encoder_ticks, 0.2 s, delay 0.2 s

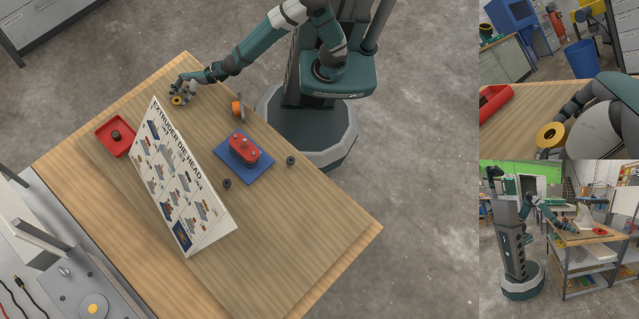R joints 73 18 120 -27 74, 282 -585 834, 76 -48 -44, -54 -84 -1, 21, tips 15 21 124, 15 71 125, 6 45 63. Torso joints 356. Base. Camera 1072 -354 2137, -39 0 -92, -3 100 1
2874,2249,3413,1745,2894,21,15,21,124,15,71,125,6,45,63,356,0,0,2048

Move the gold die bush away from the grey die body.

2874,2249,3413,1745,2894,40,15,8,124,15,85,125,6,43,70,356,0,0,2048
